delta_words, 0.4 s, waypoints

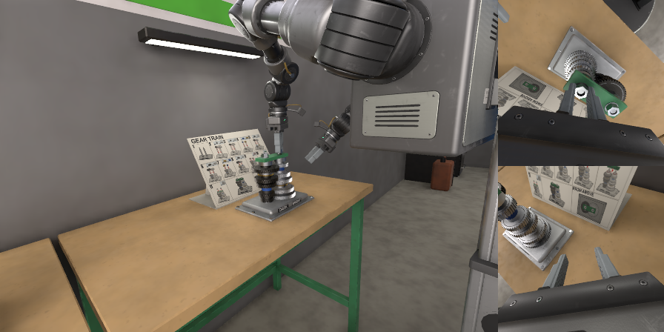R 258 225 1087, -71 71 1, 0 0 100, 51. L 106 147 928, 0 100 0, -38 0 -92, 21. Base. Camera 358, -1 22 98, 100 6 0

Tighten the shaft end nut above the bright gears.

R right 0 L left 1 cw 22 close 21 B500500500
